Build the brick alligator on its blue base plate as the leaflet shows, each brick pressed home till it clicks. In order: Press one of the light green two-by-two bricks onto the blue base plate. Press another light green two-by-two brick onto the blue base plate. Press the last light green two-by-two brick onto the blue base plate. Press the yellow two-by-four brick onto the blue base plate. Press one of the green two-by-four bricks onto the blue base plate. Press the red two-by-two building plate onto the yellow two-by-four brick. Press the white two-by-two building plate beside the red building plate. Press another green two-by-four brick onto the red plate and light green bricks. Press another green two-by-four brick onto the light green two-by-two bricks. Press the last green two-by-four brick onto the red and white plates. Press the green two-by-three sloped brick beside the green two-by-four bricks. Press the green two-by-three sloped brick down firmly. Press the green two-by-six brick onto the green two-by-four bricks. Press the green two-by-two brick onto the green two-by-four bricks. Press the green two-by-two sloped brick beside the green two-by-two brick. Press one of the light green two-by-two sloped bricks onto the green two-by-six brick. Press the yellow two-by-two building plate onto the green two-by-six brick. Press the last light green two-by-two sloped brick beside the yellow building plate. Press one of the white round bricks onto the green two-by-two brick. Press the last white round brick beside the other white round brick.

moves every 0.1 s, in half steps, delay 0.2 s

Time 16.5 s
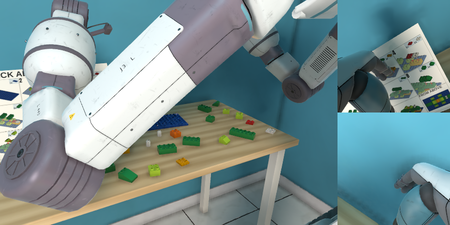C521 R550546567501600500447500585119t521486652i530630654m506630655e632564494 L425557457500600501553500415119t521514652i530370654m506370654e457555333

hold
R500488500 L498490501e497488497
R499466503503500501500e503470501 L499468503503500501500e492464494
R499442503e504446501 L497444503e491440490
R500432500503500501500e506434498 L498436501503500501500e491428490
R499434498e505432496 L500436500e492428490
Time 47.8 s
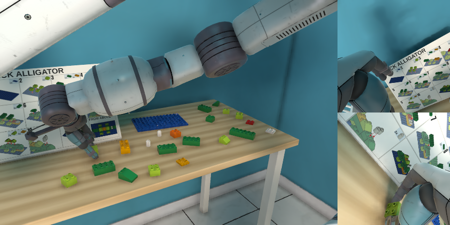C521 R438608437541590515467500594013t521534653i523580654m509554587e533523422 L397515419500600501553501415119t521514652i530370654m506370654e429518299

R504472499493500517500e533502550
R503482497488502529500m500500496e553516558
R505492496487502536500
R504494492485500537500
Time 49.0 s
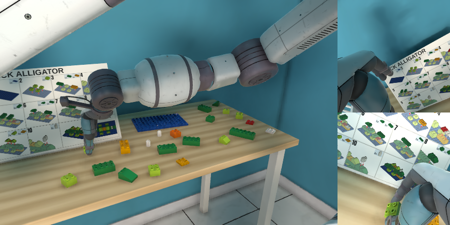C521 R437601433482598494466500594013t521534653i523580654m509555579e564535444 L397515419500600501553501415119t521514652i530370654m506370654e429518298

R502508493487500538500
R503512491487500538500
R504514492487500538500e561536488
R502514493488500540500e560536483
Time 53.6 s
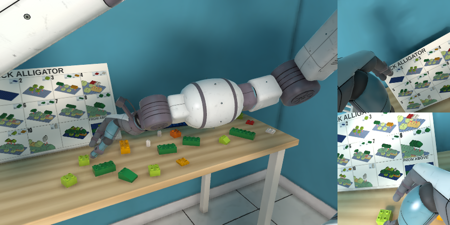C521 R442601431436574479468500595029t522524653i522593655m508554592e596549445 L397515419500600501553501415119t521514652i530370654m506370654e429518299

R479482494514500460500e413458505
R479484492512500460500e410460496
R477482493512500460500
R477480493514500460500
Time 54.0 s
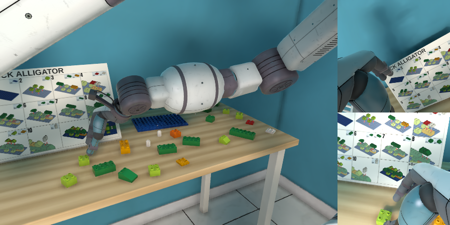C521 R439598430459590487468500595029t522524653i522592655m508554592e579541447 L397515419500600501553501415119t521514652i530370654m506370654e429518299

R479482492514500460500
R479484492514500460500
R484488495511500469500
R491492497505500484500e461478490
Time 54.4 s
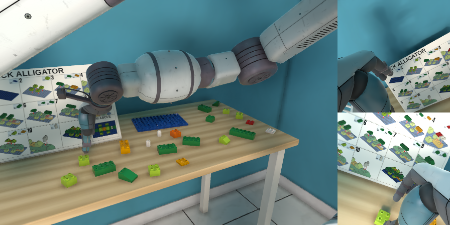C521 R436595428486599495468500595029t522524653i522592655m508554592e561533444 L397515419500600501553501415119t521514652i530370654m506370654e429518299

hold
hold
hold
hold
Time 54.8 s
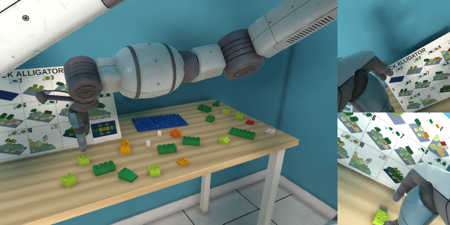C521 R434594428500600500468500595029t522524653i522592655m508554592e552529440 L397515419500600501553500415119t521514652i530370654m506370654e429518299

hold
R499504498
hold
R500502500
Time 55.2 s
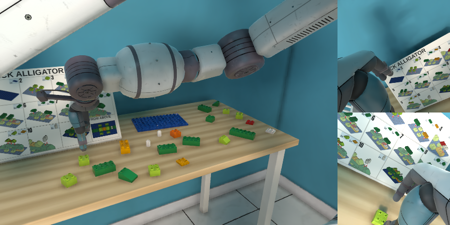C521 R434593428500600500468500595029t522524653i522592655m508554592e552528441 L397515419500600501553501415119t521514652i530370654m506370654e429518299

hold
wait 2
Rt500496501i500505501m500501505
Rt499484502i502517502m499504524
Rt500477502i505527501m498529551
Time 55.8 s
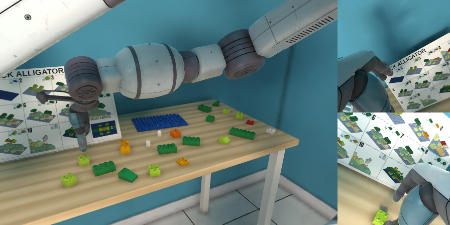C521 R434594428500600500468500595029t522524653i522592655m508554592e552529440 L397515419500600501553501415119t521514652i530370654m506370654e429518299

Rt500469498i504528498m497566553
Rt501477497i506519497m499562533
Rt500487497m500540509
Rm500520500
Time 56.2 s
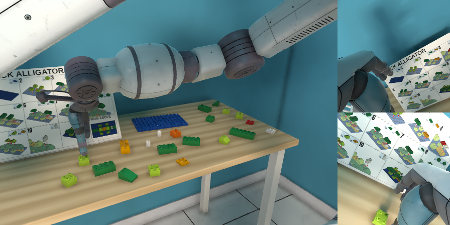C521 R434594428500600500468500595068t521504655i525617657m507569635e552529440 L397515419500600501553501415119t521514652i530370654m506370654e429518299

hold
R500496500t500501500i500495501m500497500
R497480499t500505501i500491501m500489500
R493468498503500501500t500508501i500490501m500488500
